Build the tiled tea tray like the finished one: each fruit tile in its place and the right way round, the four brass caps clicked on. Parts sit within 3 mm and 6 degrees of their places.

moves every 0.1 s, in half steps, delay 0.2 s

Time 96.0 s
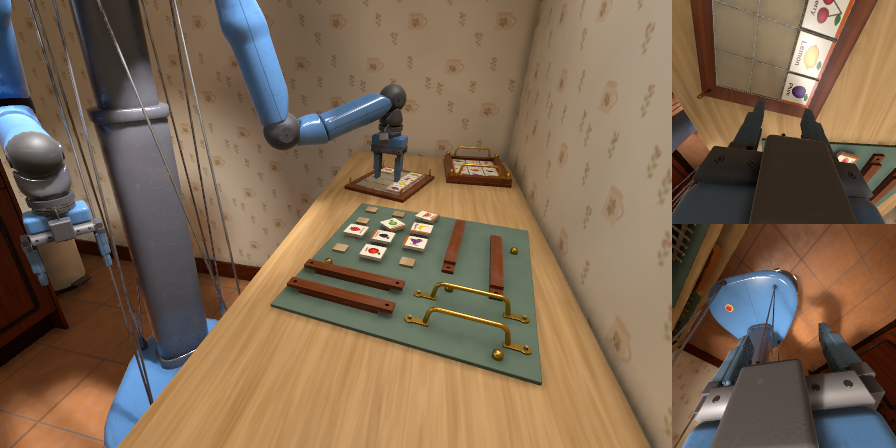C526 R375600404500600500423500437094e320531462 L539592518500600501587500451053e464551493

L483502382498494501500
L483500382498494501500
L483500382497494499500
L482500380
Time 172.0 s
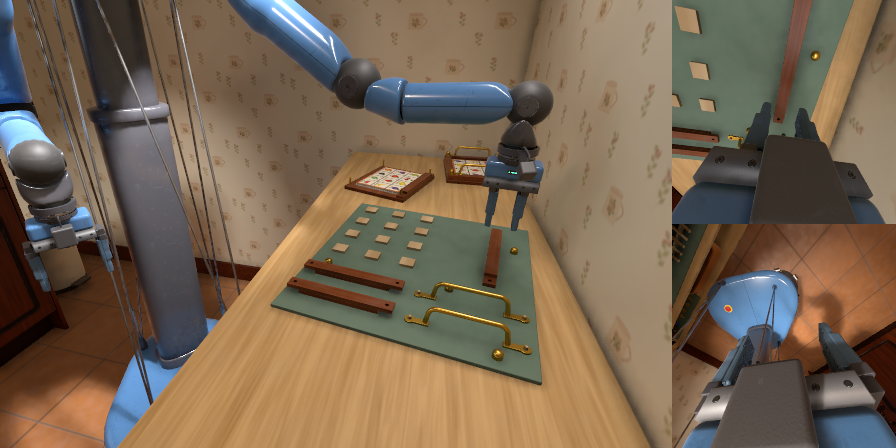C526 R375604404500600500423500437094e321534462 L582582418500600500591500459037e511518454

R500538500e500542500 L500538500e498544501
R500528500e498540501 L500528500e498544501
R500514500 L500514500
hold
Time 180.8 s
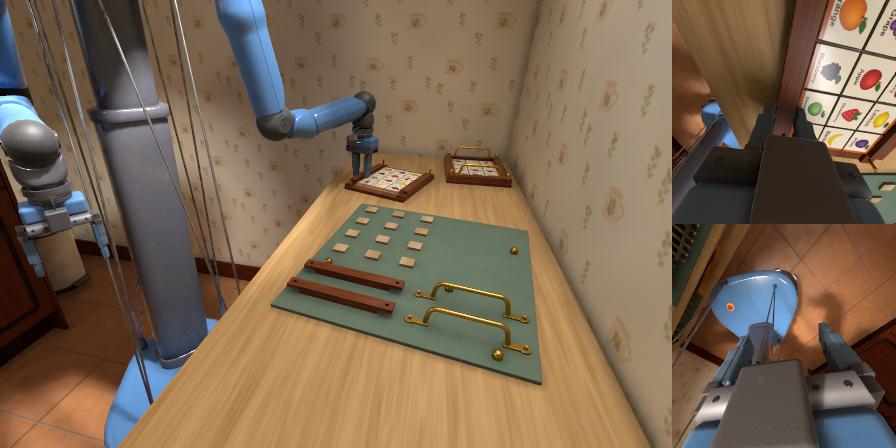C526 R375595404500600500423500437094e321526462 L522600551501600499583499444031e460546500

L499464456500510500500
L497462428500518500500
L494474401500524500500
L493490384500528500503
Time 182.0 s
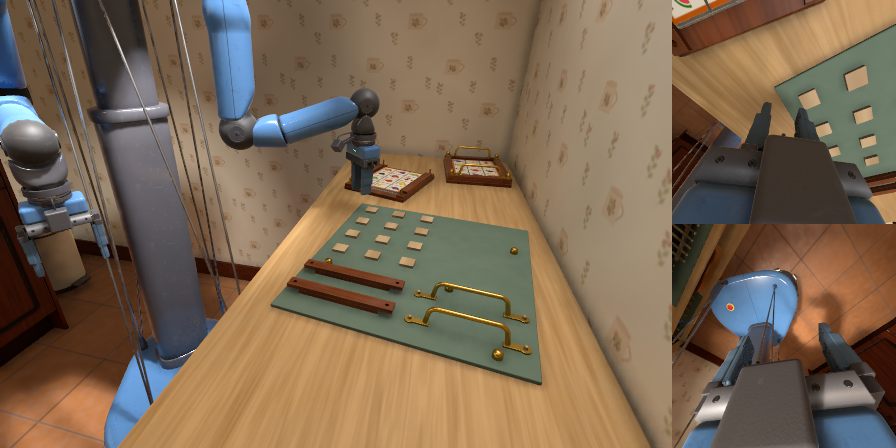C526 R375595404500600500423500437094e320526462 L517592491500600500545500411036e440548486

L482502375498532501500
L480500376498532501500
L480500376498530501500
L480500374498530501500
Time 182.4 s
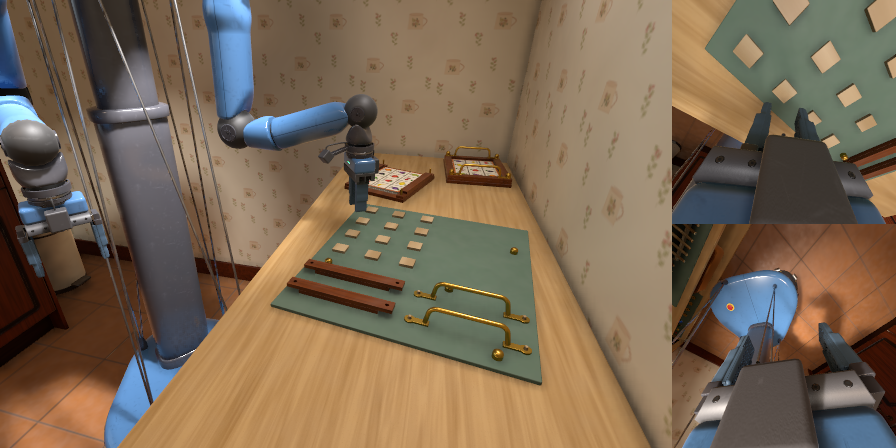C526 R375595404500600500423500437094e320526462 L513592464500600500523500403036e438548488

L478500375498530501500
L476500376498530501500
L475500374497532499500
L474500377497532499500
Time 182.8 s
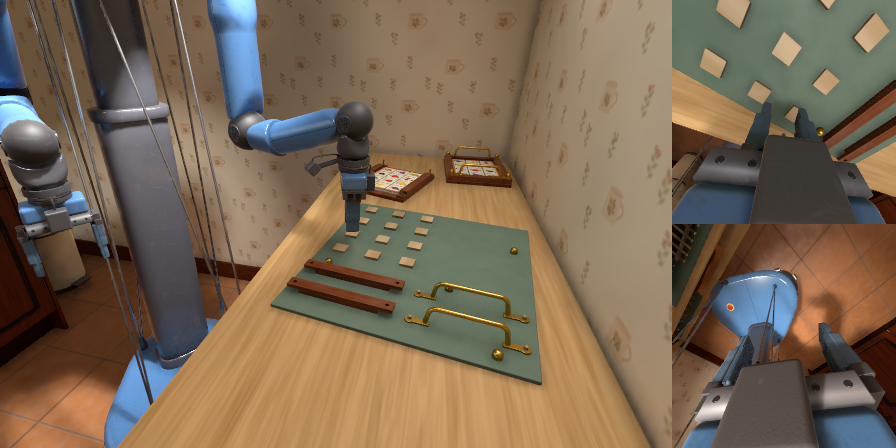C526 R375595404500600500423500437094e320526462 L509592441500600501504501400036e445548486

L472500378498530501500
L471500379498530501500
L472500387498528501500
L476500400500524500500
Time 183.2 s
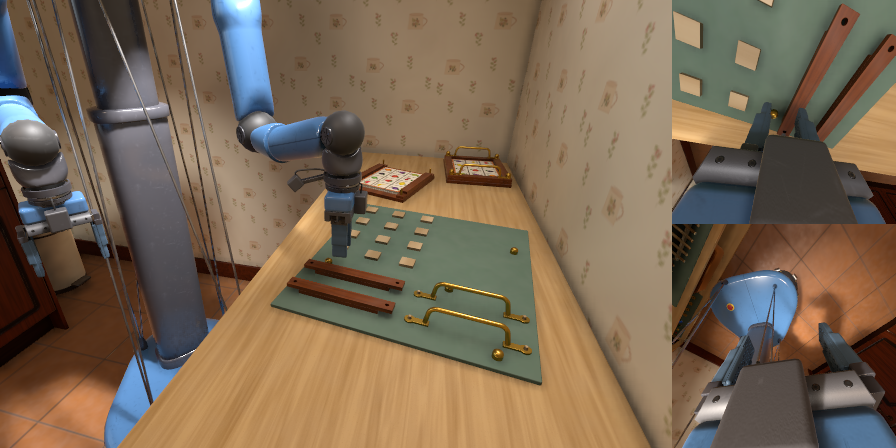C526 R375595404500600500423500437094e320526462 L502592411500600500477500403036e454547475

L482498431500518500500
L489498459498510501500
L496498482498504501500
L500500496
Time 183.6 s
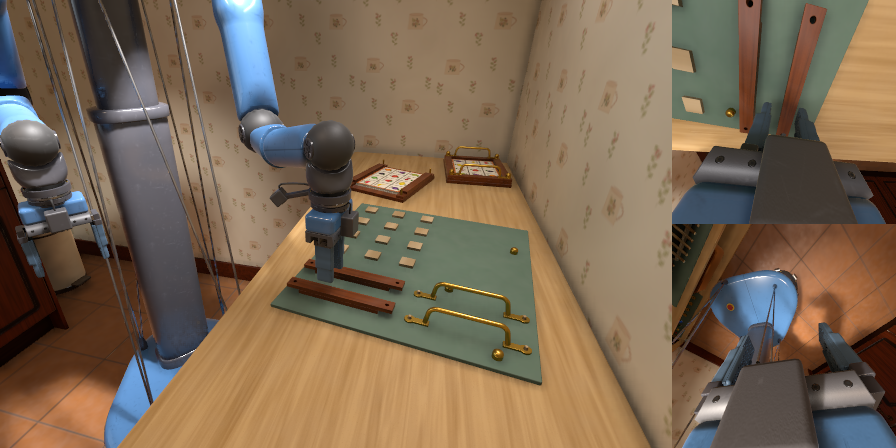C526 R375595404500600500423500437094e320526462 L497592393500600501462501408036e458544462

hold
hold
L500514500
L502528499
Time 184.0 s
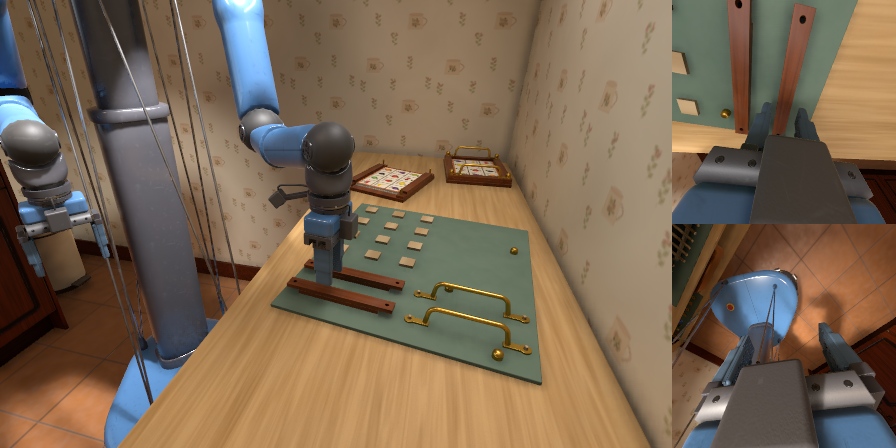C526 R375595404500600500423500437094e321526462 L497592391500600500461500408036e459543461

L502534499
L500532500
L500526500
L500516500
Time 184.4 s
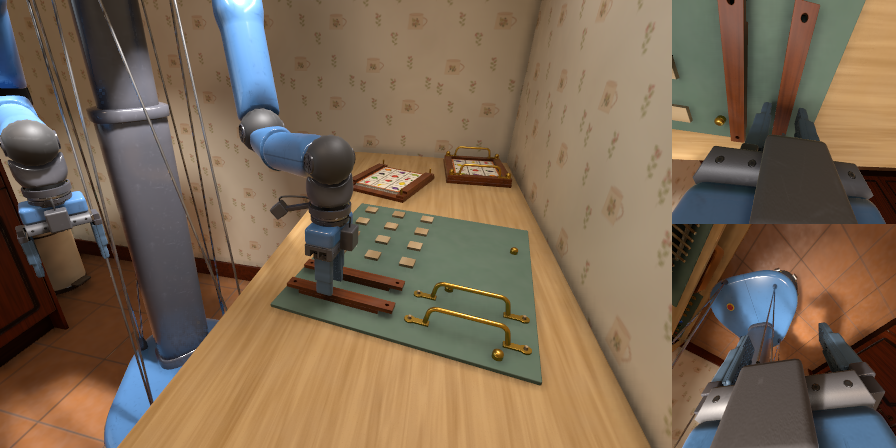C526 R375595404500600500423500437094e321526462 L498598391500600500461500408036e459543461

hold
hold
L500500500500500500477
hold
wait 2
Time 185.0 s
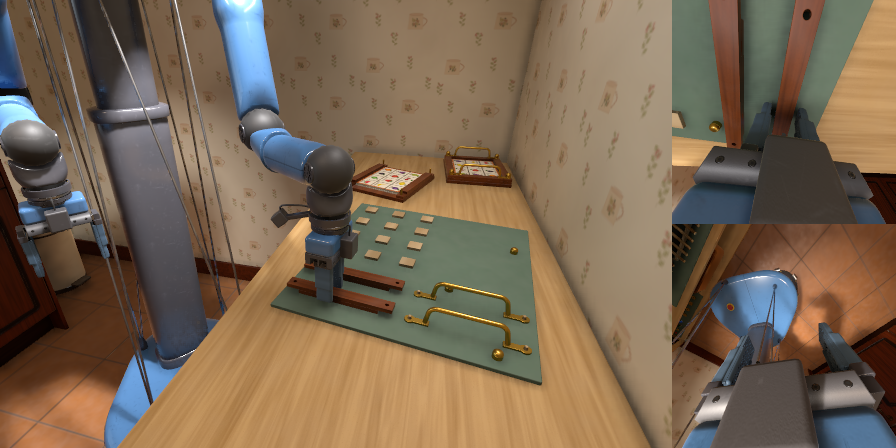C526 R375595404500600500423500437094e321526462 L498601391500600500461500408036e459543461

hold
hold
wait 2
L500488504
L502474513
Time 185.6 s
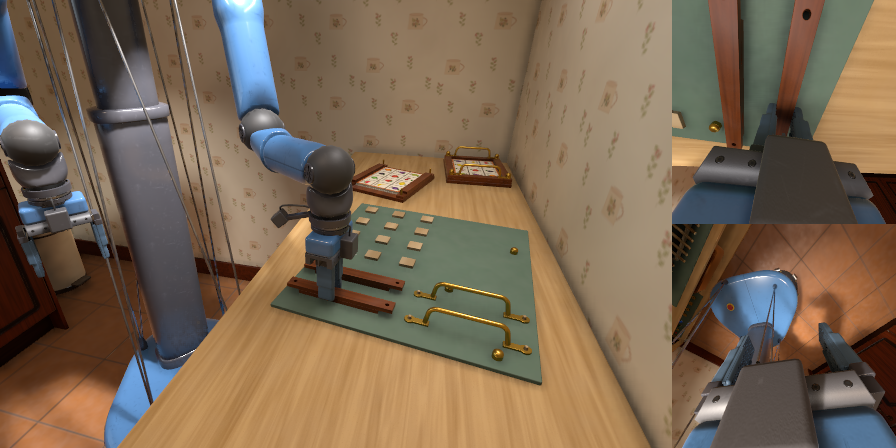C526 R375595404500600500423500437094e321526462 L498601391500600500461500408023e459543461

L508460534
L513452558500502500500
L518460584500504500500
L522474605500504500500
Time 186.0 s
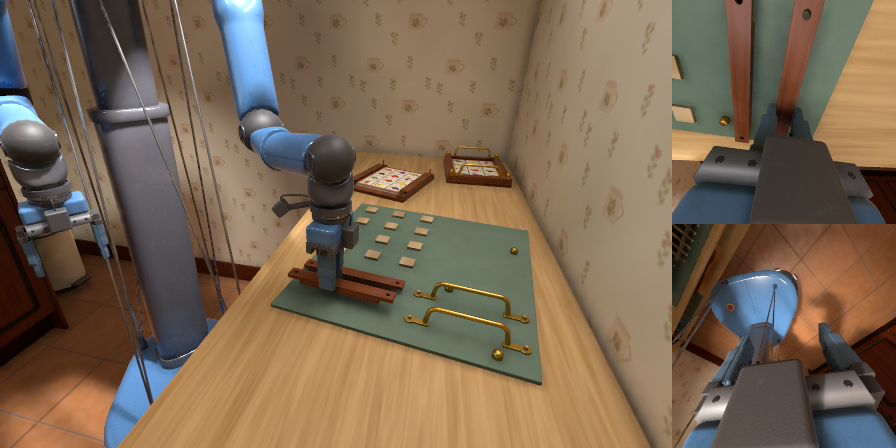C526 R375595404500600500423500437094e321526462 L498596395500600500461500408023e458544463

L524488615500504500500
L525496617502506499500
L527500616502506499500
L527502616502504499500
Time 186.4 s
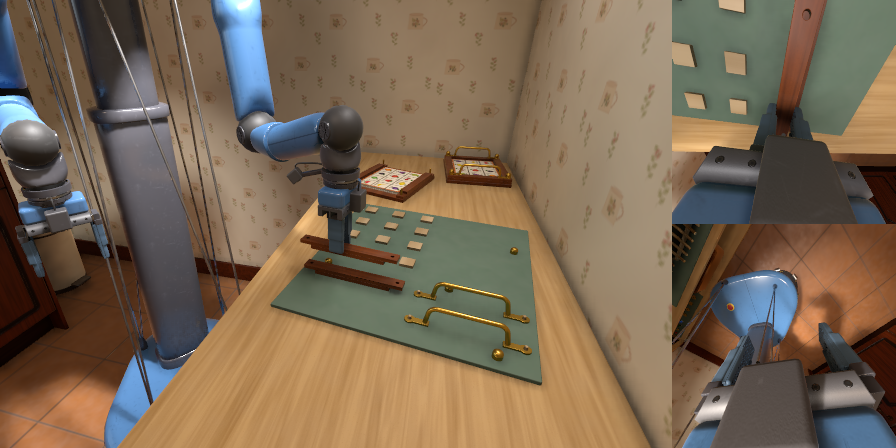C526 R375595404500600500423500437094e321526462 L503590416500600499458499409023e453547477

L526502618503504501500
L524500619503506501500
L525500617502506499500
L525502617502504499500
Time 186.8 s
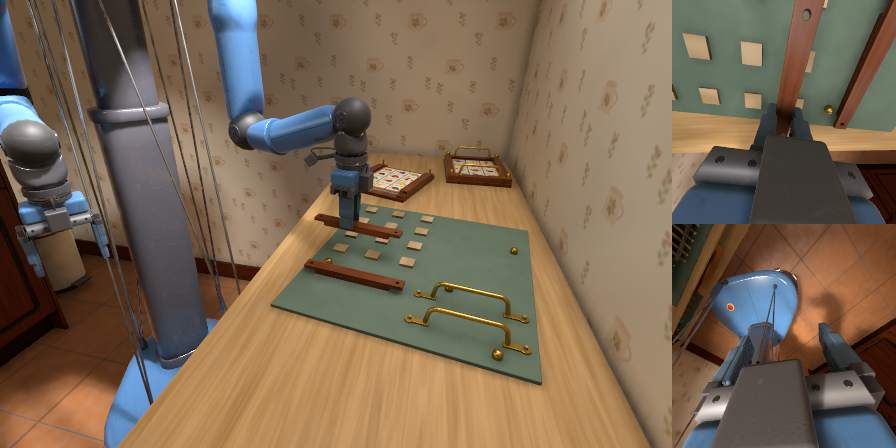C526 R375595404500600500423500437094e321526462 L508590441500600499455499411023e445548487

L526502618502504499500
L526500618502504499500
L528500618502506499500
L528500618
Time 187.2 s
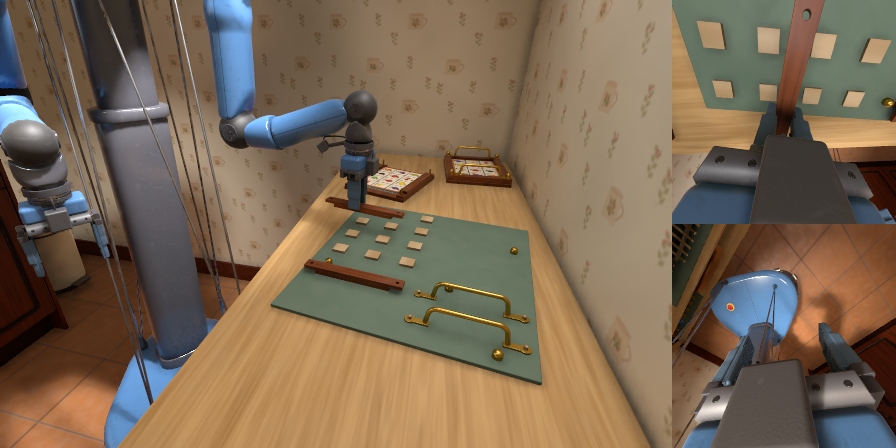C526 R375595404500600500423500437094e321526462 L514590467500600499451499413023e439548488

L526502618502504499500
L526502618503506501500
L528500618504506500500
L526500614502504499500
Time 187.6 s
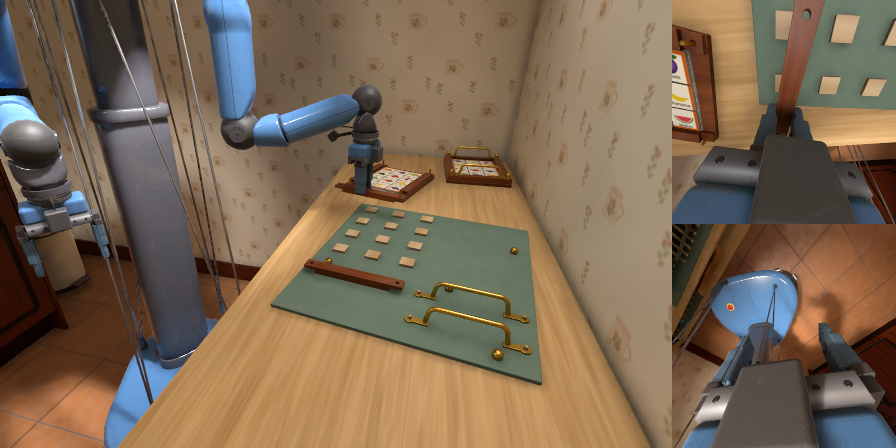C526 R375595404500600500423500437094e321526462 L519590492500600499448499414023e441548486

L523504604502504499500
L520508588
L513508560503502501500
L508506534502502499500
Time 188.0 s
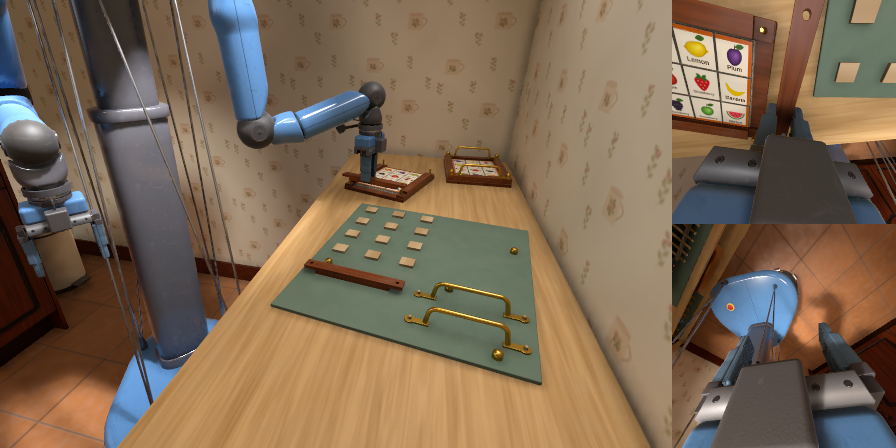C526 R375595404500600500423500437094e321526462 L525590516500600499445500416023e451548489

hold
L501500502
hold
hold
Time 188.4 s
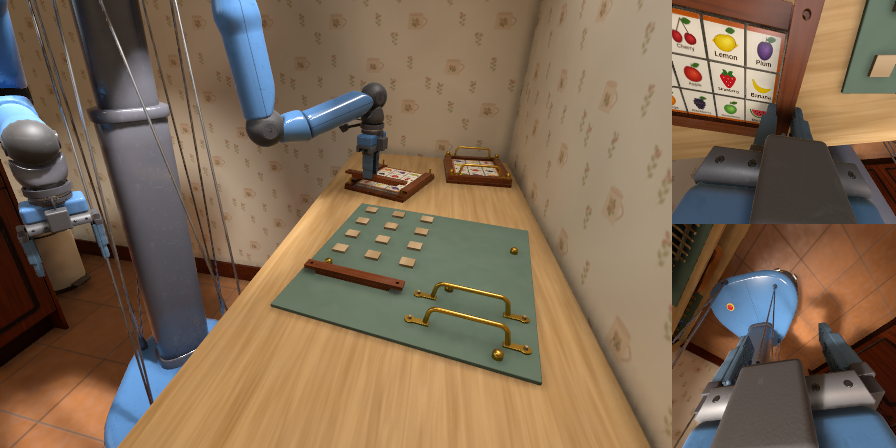C526 R375595404500600500423500437094e321526462 L526592525500600500444500417023e455548492

L501504502
L501510502
L500516500
L500518500
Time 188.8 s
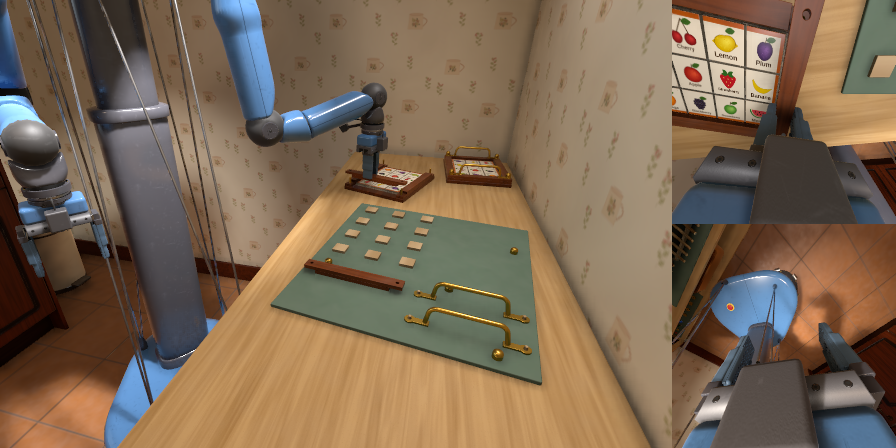C526 R375595404500600500423500437094e321526462 L526592525500600501444501417023e455548492

hold
L500502500
hold
hold
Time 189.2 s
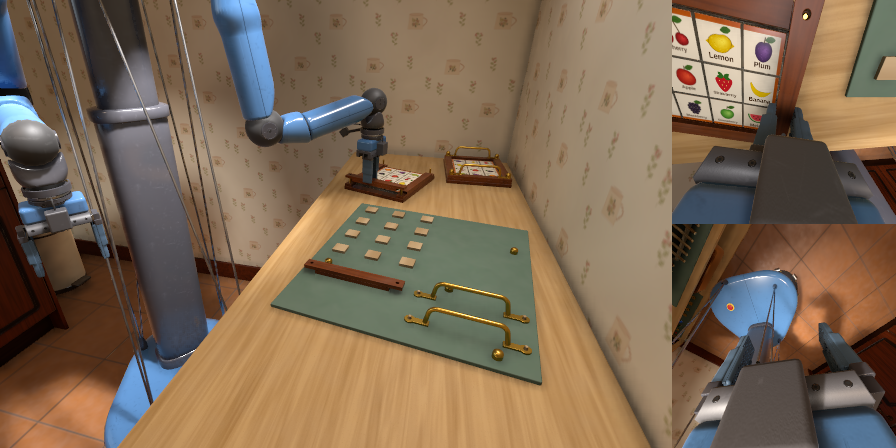C526 R375595404500600500423500437094e321526462 L527595525500600500444501417023e455548491

L500508500
L499514498
L499518498
L499518498
L499514498
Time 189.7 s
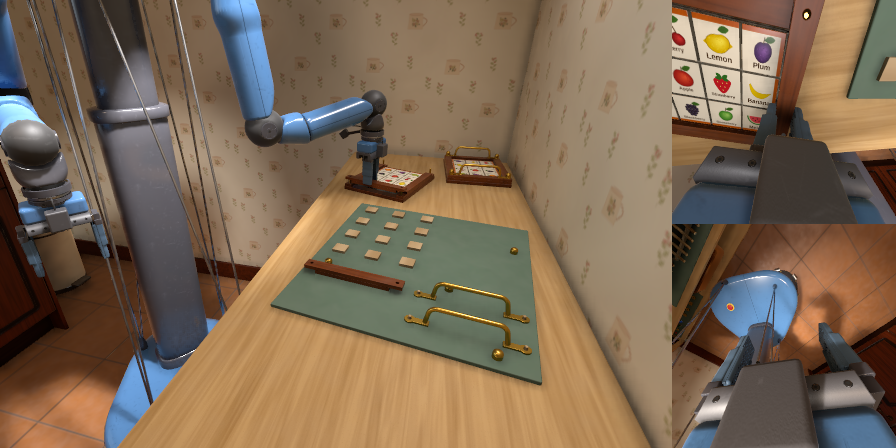C526 R375595404500600500423500437094e321526462 L526597525500600500444501417023e454548491

L499508498498500501510
L499504498498500501508
hold
hold
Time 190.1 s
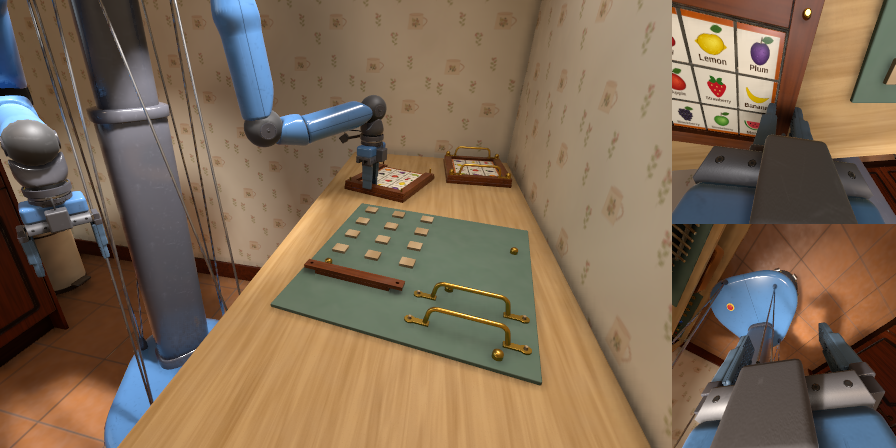C526 R375595404500600500423500437094e321526462 L527600525500600500444500417023e454548491

hold
hold
hold
hold
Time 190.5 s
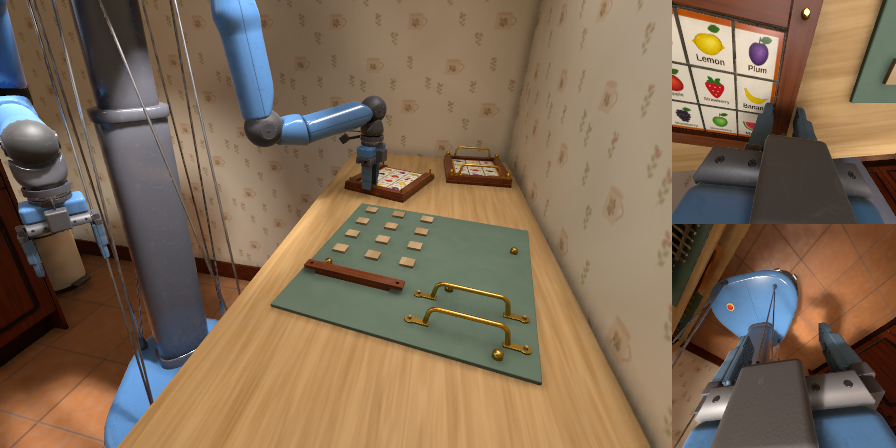C526 R375595404500600500423500437094e321526462 L526600525500600500444500417031e454548491

L498486496
L498474486
L491466458500498500500
L486464429500496500500
L481476405500496500500
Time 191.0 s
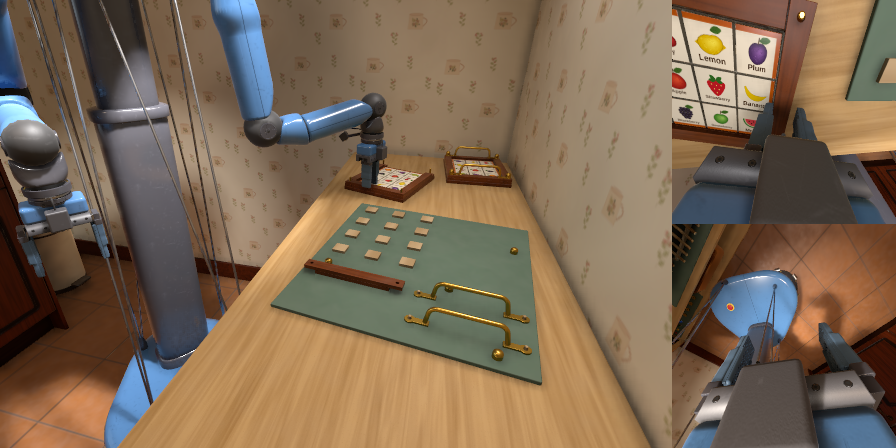C526 R375595404500600500423500437094e321526462 L526598523500600500444500417031e454548491

L478490389500494500504
L478498380500494500500
L477500378498494501505
L477500378498494501500
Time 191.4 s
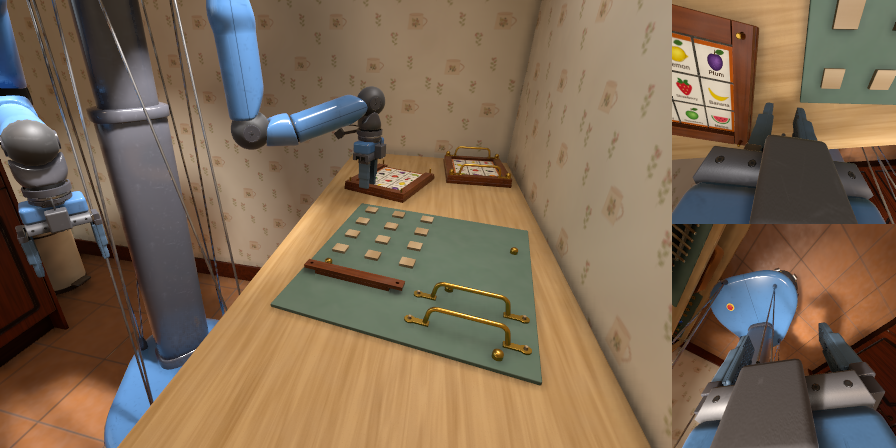C526 R375595404500600500423500437094e320526462 L522592504500600501447501415031e445548487

L477500378498494501500
L477500378498494501500
L477502378498494501500
L477502378498494501500
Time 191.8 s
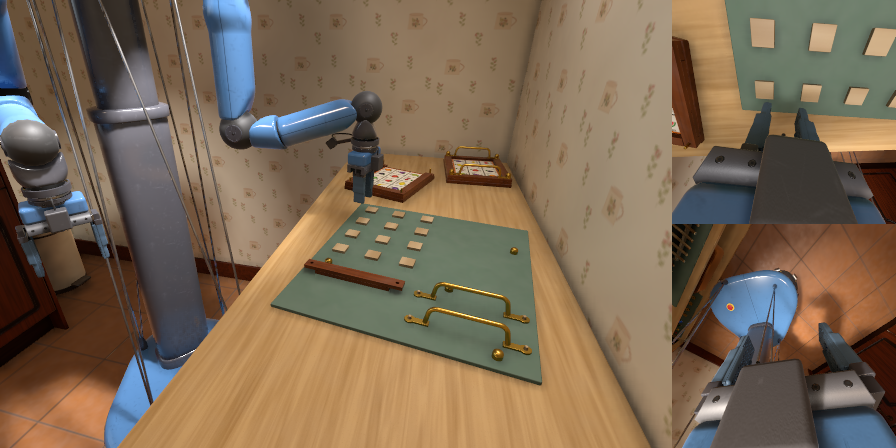C526 R375595404500600500423500437094e320526462 L517592477500600501451501413036e439548487

L476500376497494499500
L477500378497494499500
L479500377498494501500
L478500375
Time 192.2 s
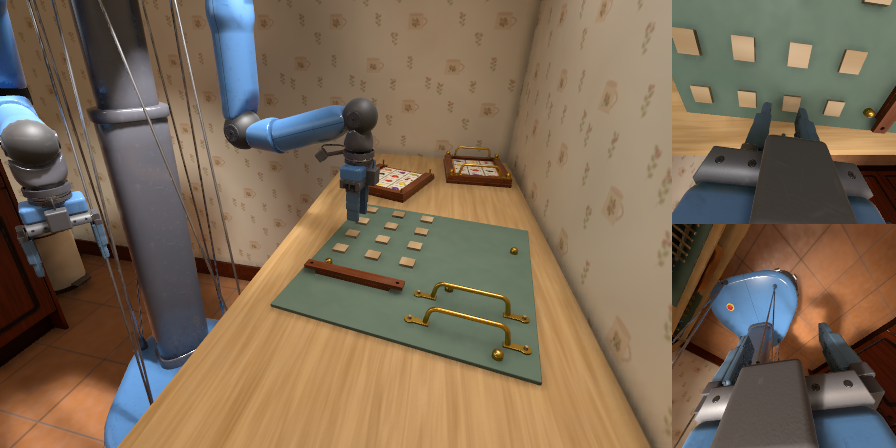C526 R375595404500600500423500437094e320526462 L512592451501600501455501411036e443548488

L477500378498496501500
L478500386498494501500
L484500401498494501500
L489500430
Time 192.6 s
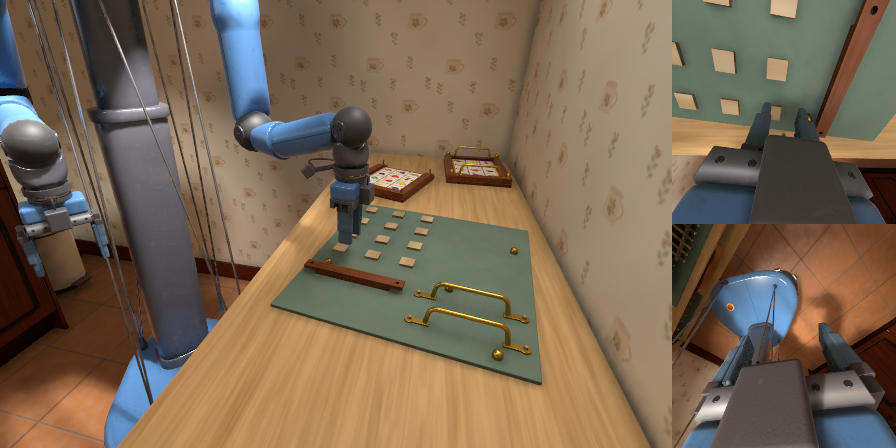C526 R375595404500600500423500437094e320526462 L507592424500600501458501409036e452548480

L493498459498498501500
L498498481
hold
hold
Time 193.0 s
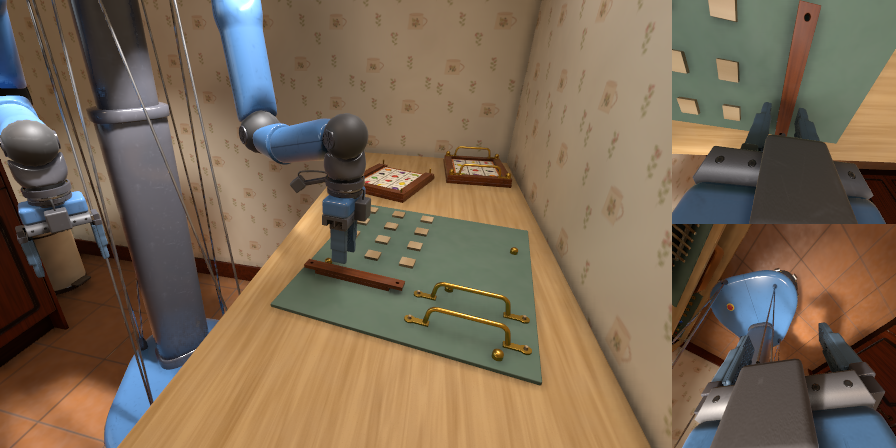C526 R375595404500600500423500437094e320526462 L504592408500600501461501408036e456546471

hold
L502514499
L502530499
L502536499
